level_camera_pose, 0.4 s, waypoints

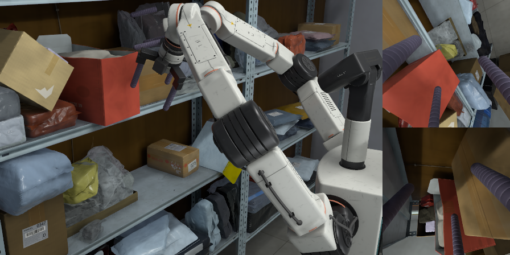R -171 190 1490, -96 25 17, 27 49 83, 116. L -100 316 1245, -35 84 41, 47 54 -70, 116. Camera 1493, 0 32 95, 100 0 0
R457548623404525517527549583116 L475579561465584541547554430116

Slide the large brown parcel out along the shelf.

R440550637405525520530548583116
